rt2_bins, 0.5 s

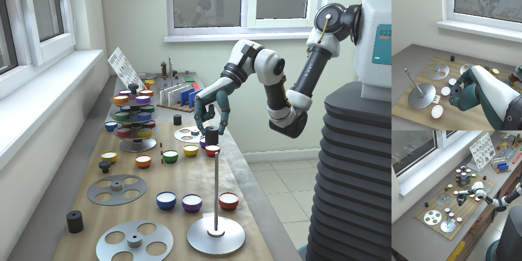R 537 -287 201, 38 33 -87, 66 -75 0, 15, tips 15 25 124, 16 65 125, 6 45 64, -10 43 56, -22 42 51. Base. Camera 1173 172 504, -73 -58 -36, -62 78 -1

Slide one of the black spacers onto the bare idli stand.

0 128 128 128 128 128 128 255 128 128 128 128 128 128 128 128 128 128 128 128 128 128 128 134 153 167
